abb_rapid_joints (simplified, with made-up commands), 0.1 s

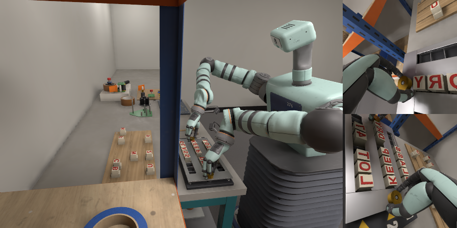R joints 112 64 -101 119 76 -46 67, 519 -79 37, 0 0 -100, 76 65 0, 19, tips 13 17 104, 12 61 105, 6 36 62. L joints 107 59 -93 121 99 -114 163, 521 171 36, 0 1 -100, -78 -63 0, 19, tips 13 -18 104, 13 -62 105, 6 -36 57. Torso joints 138. Base. Camera 744 680 470, -15 -92 -37, -99 16 2
T_ROB_R: MoveAbsJ [112.3,64.0,-100.7,119.2,75.8,-46.3,66.7], v10, fine, tool0;
T_ROB_R: g_MoveTo 18.9;
T_ROB_R: Set_thumb [13.4,17.1,104.0];
T_ROB_R: Set_index [12.3,61.2,105.3];
T_ROB_R: Set_middle [5.6,36.2,62.4];
T_ROB_L: MoveAbsJ [107.4,59.5,-92.9,120.9,99.2,-113.6,163.3], v10, fine, tool0;
T_ROB_L: g_MoveTo 18.8;
T_ROB_L: Set_thumb [13.0,-17.7,104.1];
T_ROB_L: Set_index [12.7,-61.8,105.4];
T_ROB_L: Set_middle [5.6,-36.5,57.4];
Set_torso [138.2];
Set_base [0.0,0.0,0.0];

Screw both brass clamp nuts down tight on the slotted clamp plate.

T_ROB_R: MoveAbsJ [112.2,64.3,-100.8,118.7,77.2,-44.7,62.8], v20, fine, tool0;
T_ROB_R: g_MoveTo 13.4;
T_ROB_R: Set_thumb [12.4,21.1,105.0];
T_ROB_R: Set_index [12.2,56.2,105.4];
T_ROB_R: Set_middle [5.5,36.7,61.9];
T_ROB_L: MoveAbsJ [108.2,58.8,-93.6,120.2,100.9,-114.3,165.4], v40, fine, tool0;
T_ROB_L: g_MoveTo 13.2;
T_ROB_L: Set_thumb [13.0,-21.7,104.1];
T_ROB_L: Set_index [12.7,-56.8,105.4];
T_ROB_L: Set_middle [5.6,-36.4,61.9];
Set_base [-0.1,0.0,0.0];
